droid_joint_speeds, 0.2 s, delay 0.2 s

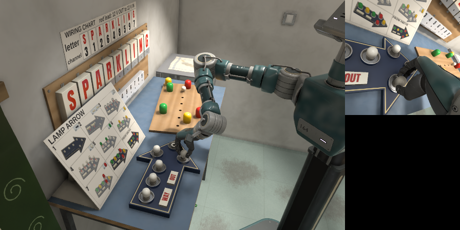R joints 89 56 -105 124 56 -105 138, 449 -257 62, 1 0 -100, 34 -94 0, 19, tips 15 30 124, 24 63 126, 6 64 125, -10 42 56, -22 41 51. Torso joints 699. Base. Camera 840 417 758, -37 -75 -55, -90 42 3

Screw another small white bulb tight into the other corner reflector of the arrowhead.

[0.02, 0.06, -0.03, 0.06, -0.10, 0.09, -0.18, 0.76, 0.001, -0.015, -0.001, -0.001, 0.007, 0.001, 0.000, 0.012, 0.000, 0.000, 0.000, 0.000, 0.000, 0.000, 0.000, 0.000, 0.000, 0.000, 0.00]
